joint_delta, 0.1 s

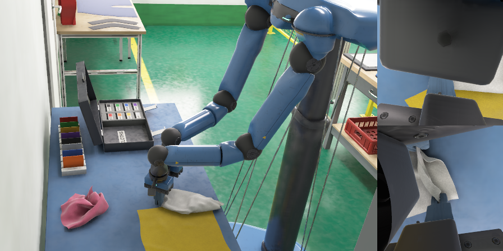R joints -35 21 68 2 -87 -18, 471 68 14, 0 4 -100, 80 -59 -2, 2. L joints -5 17 73 7 -95 -121, 521 154 19, -8 -11 -99, -81 59 0, 3. Torso joints 745. Base. Camera 792 1426 1102, -23 -83 -50, -97 23 8

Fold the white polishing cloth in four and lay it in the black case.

R502502491503502498526 L503500499505501497525 B500500500
